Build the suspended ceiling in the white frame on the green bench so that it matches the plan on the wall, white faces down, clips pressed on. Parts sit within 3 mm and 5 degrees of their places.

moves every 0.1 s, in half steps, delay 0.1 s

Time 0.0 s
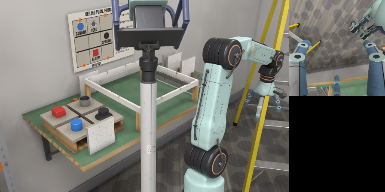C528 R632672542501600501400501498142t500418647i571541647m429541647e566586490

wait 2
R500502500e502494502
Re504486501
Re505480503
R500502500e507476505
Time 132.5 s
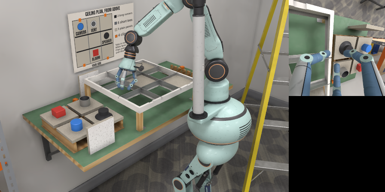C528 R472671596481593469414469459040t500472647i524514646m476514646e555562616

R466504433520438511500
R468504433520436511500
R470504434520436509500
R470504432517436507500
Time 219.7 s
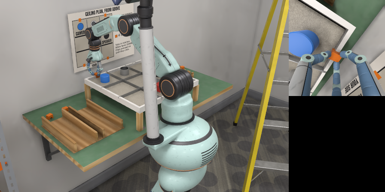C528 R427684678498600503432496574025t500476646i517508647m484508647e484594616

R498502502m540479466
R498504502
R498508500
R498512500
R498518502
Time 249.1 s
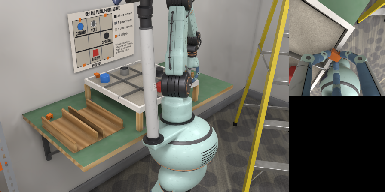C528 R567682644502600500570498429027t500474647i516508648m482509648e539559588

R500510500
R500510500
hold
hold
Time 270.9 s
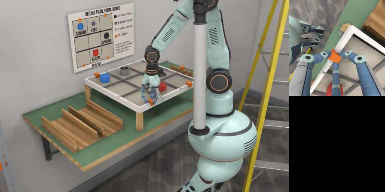C528 R508685592497600502431496572029t500473646i517508648m480508648e567557585

R498496500t500491500i513508499m489508499
R500492500t500488500i513509499m489510499
R502478500t500492501i509507500m492507500
R500462502t500501500i503503500m498503500
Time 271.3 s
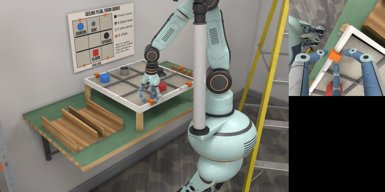C528 R508683592497600502431496572054t500462646i529516646m470516647e570557585

R501452508t500505500i500501500m501500500
R503450518
R505456528
R506466533
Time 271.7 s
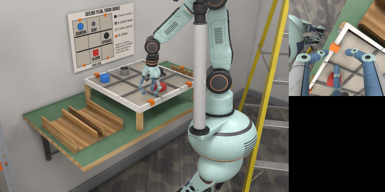C528 R509672595496600502431496572050t500467646i529517647m471516647e578555584

R507476531
R504482524
R502492512
R501498504
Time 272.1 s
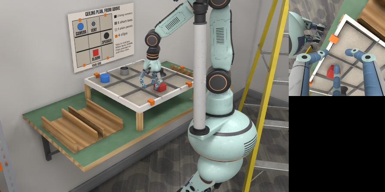C528 R510668601497600502431496572050t500467646i529517647m471516647e581555584

hold
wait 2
B503497500
B508490500
B514482500
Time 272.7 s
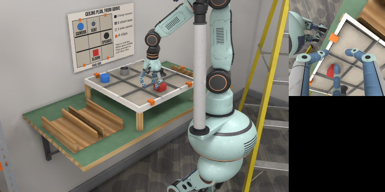C528 R510668602497600503431496572050t500467646i529517647m471516647e581555586

B519476501
B523471501
B525468500
B526467500
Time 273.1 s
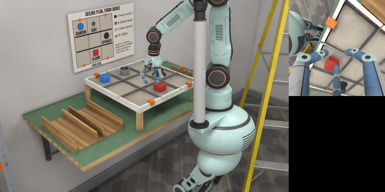C528 R512668618497600503431496572050t500467646i529517647m471516647e583555601

B526468501
B524470501
B521473500
B517479500
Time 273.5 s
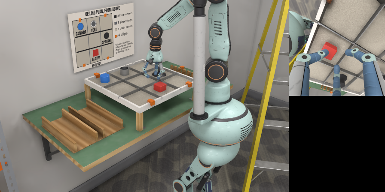C528 R515668635497600502431496572050t500467646i529517647m471516647e586555618

B512485500
B506492500
hold
hold
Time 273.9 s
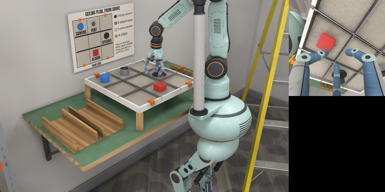C528 R515668640497600502431496572050t500467646i529517647m471516647e586555623

hold
hold
hold
hold
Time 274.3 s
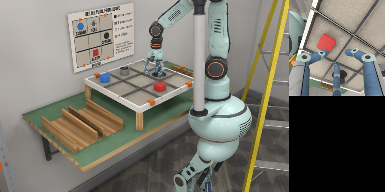C528 R515668640497600502431496572050t500467646i529517647m471516647e586555623

hold
R510502521500508500500t500498500i501501500m499501500
R520506547500518500500
R532508569500526500500
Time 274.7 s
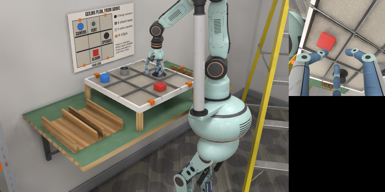C528 R517668643497600502434496575052t500466646i529517647m471517647e587555623

R539510585500532498500
R543510594500536498500
R544510602502538498500
R547512604502538500500
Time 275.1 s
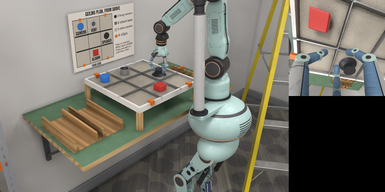C528 R526671665498600502458498591053t500465646i530517647m470517647e584555625

R546512602502538500500
R547512605502540498500
R547512604502538498500
R545514604502538498500
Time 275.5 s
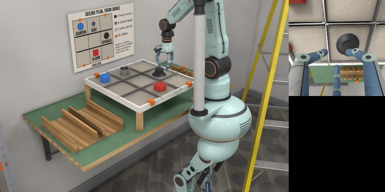C528 R535673684499600501482499598053t500465646i530517647m470517647e581557630

R545518604502538498500
R543524606502540500500
R543528604502538500500
R540528603502538498500
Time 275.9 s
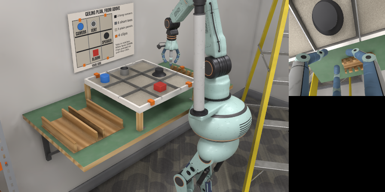C528 R545678710500600501514499599053t500465646i530517647m470517647e576562647

R541530605502538498500
R540532603502536500500
R542534602502536500500
R542532600502536500500
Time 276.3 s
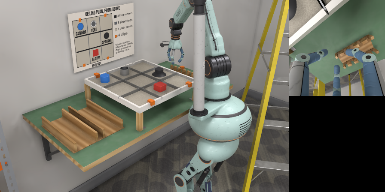C528 R554685732500600500540500591053t500465646i530517647m470517647e575571665

R542534602502536500500
R542534602502536500500
R540534603502536500500
R542536602502536500500
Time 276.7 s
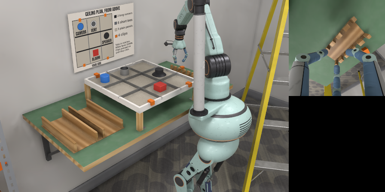C528 R563692754500600500563500577053t500465646i530517647m470517647e577584681

R542538602502534502500
R542538598502534502500
R539540593502532500500
R530540578502526500500
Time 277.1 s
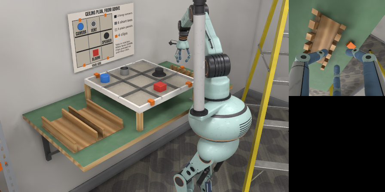C528 R572700775499600499581501559053t500465646i530517647m470517647e581602696

R523542561502522500500
R512538536502514500500
R505534517
R501518506
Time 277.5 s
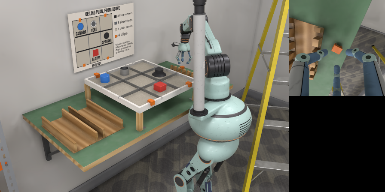C528 R575708784499600499587501550053t500465646i530517647m470517647e583616703

hold
hold
hold
hold
R499508504502498500500
